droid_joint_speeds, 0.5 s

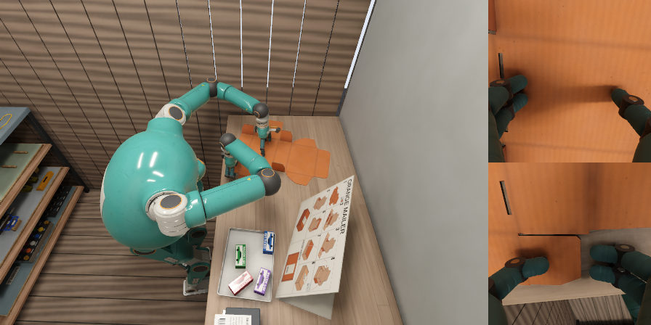R joints 110 15 -85 105 -104 76 53, 314 148 3, 9 13 -99, -45 -88 -16, 40, tips 0 -30 130, 12 28 130, -12 28 130. L joints 74 73 -53 110 -102 83 -62, 502 260 20, 13 -4 -99, -43 -90 -2, 95, tips 0 57 145, 12 -55 146, -12 -56 146. Torso joints 420. Base. Camera 203 -694 1030, 12 65 -75, 98 -20 -1

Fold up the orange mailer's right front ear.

[0.02, -0.07, 0.02, -0.15, 0.03, 0.00, -0.08, 0.68, 0.000, 0.000, 0.000, 0.000, 0.000, 0.000, 0.000, 0.000, 0.000, 0.00, 0.00, 0.00, -0.01, 0.00, 0.00, -0.01, 0.37, 0.000, -0.001, 0.002, 0.000, 0.000, 0.000, 0.000, 0.002, 0.002, 0.000, 0.000, 0.000, 0.000]
